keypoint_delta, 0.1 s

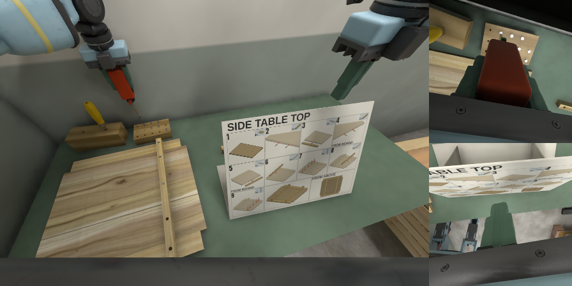R 246 170 272, 0 100 1, 94 -1 35, 0. L -306 275 485, -2 100 8, 95 -1 31, 42. Base. Head 0 50. Camera 514, 0 77 64, 100 0 0

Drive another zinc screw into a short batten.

R500500500496500498504500501 L499515502492500493510500503 B500500500 E501500
